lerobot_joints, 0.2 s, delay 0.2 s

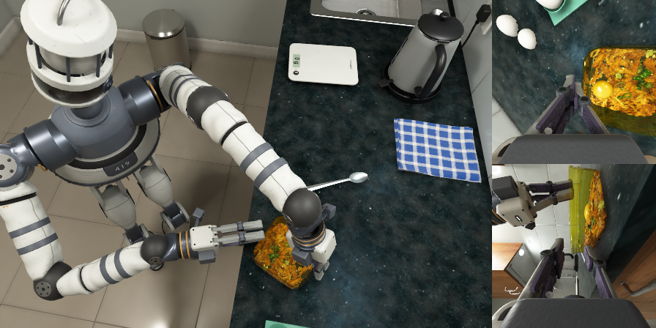R joints 68 15 118 102 34 22 -71, 468 172 952, 44 90 0, 0 0 -100, 35. L joints 145 -6 -13 49 8 -62 -73, 616 238 970, 32 12 -94, -88 -32 -34, 0. Torso joints 410. Camera 693 -20 1766, -42 30 -86, 58 81 0
{"right_j1.pos": 67.9, "right_j2.pos": 15.0, "right_j3.pos": 118.1, "right_j4.pos": 102.2, "right_j5.pos": 33.8, "right_j6.pos": 21.7, "right_j7.pos": -70.5, "right_grip.pos": 29, "left_j1.pos": 144.8, "left_j2.pos": -6.5, "left_j3.pos": -12.5, "left_j4.pos": 48.7, "left_j5.pos": 8.2, "left_j6.pos": -61.8, "left_j7.pos": -73.2, "left_grip.pos": 0, "t1.pos": 409.6}

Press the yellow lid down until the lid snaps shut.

{"right_j1.pos": 67.9, "right_j2.pos": 14.9, "right_j3.pos": 118.1, "right_j4.pos": 102.2, "right_j5.pos": 33.8, "right_j6.pos": 21.7, "right_j7.pos": -70.6, "right_grip.pos": 29, "left_j1.pos": 143.6, "left_j2.pos": -6.1, "left_j3.pos": -12.6, "left_j4.pos": 45.7, "left_j5.pos": 8.1, "left_j6.pos": -64.2, "left_j7.pos": -73.0, "left_grip.pos": 0, "t1.pos": 409.6}
